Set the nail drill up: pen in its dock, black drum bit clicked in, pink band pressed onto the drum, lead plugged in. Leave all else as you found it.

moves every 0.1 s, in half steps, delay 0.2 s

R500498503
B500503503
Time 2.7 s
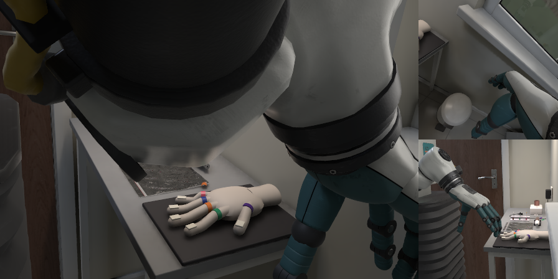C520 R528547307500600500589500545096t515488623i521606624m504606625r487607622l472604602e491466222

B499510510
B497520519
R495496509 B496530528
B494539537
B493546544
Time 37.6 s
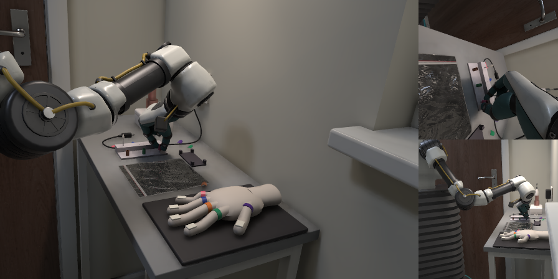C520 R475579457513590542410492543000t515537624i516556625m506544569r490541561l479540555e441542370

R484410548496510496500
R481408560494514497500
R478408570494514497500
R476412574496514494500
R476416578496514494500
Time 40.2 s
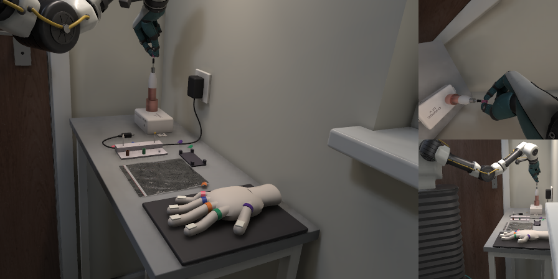C520 R461533513530593523430505571000t515537624i516556625m506544569r490541561l479540555e422515429

R496512498t500503499i500498499
Rt500501500i500499500
R498500498t500499500i500501500
Rt500497500i500503500
Rt500497500
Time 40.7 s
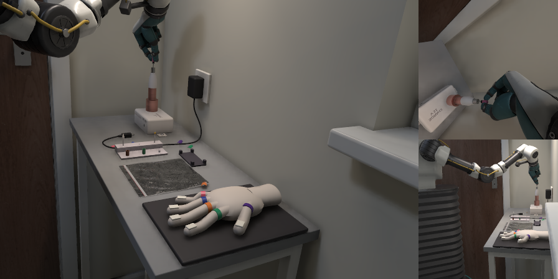C520 R461536513529593523430504571000t515536624i516557625m506544569r490541561l479540555e421516428

hold
Rt500498500i499502500m500500502r500500502l500500501
Rr500499503l500500502
Ri499502500m500500502
Rm500500502r500499503l500500502
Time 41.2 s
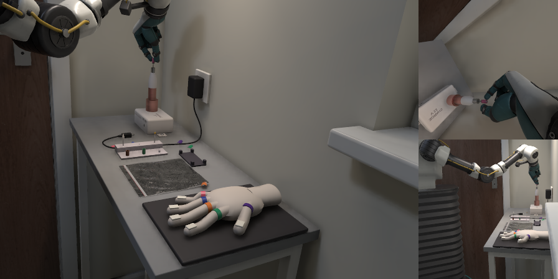C520 R461536513529593523430504571005t514532624i516560625m506544571r490541563l478540557e421516428

R498492498m500500502r500500502
R498486498500500502500m500500502r500500502l500500502
R498480500502502506500m500500502
R500480502505504514500
R502482502506506522500m500500501l501499500
R504486502508508529500
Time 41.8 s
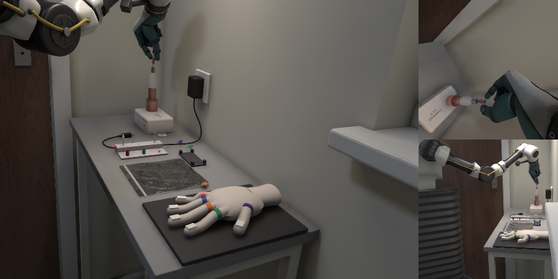C520 R461534513527593524430502572005t515532624i515561625m506543573r490540566l478540559e423515428

R504490502509508533500
R504490504511508533500
R504490504510508529500
R502492502508506523500
R498494500503504516500
